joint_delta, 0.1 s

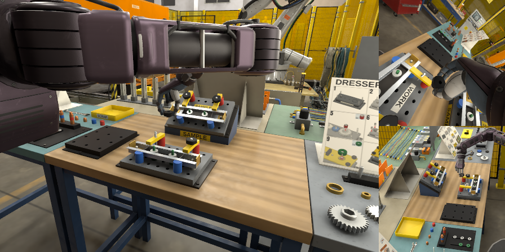R joints 90 46 -96 95 118 -57 -50, 485 -92 151, -1 1 -100, 1 100 1, 28, tips 12 19 104, 20 59 105, 5 59 105, -9 35 47, -18 35 43. Torso joints 698. Base. Camera -150 -433 366, 87 36 -34, 39 -92 2

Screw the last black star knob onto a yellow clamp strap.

R469460509506510474423486t502521494i499488497m500490497r500500500l500499500 B500500500
